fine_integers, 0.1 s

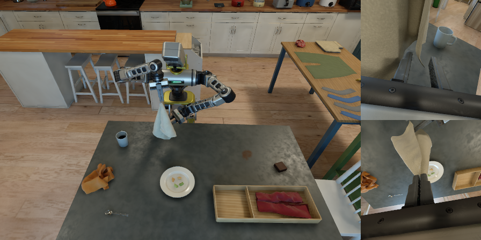R 417 -67 423, 23 13 -97, -14 98 10, 2. L 370 -55 169, 49 -81 -31, -86 -52 0, 32. Base. Camera 1451 108 1210, -73 -4 -68, -5 100 -1
41681,-6729,42350,-1931,28918,1642,194,36960,-5462,16892,18815,-10642,13704,3197,0,0,0

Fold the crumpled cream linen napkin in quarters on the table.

41653,-6714,42345,-1949,28916,1643,41,37556,-6527,16592,18822,-10636,13699,3197,-2,1,1
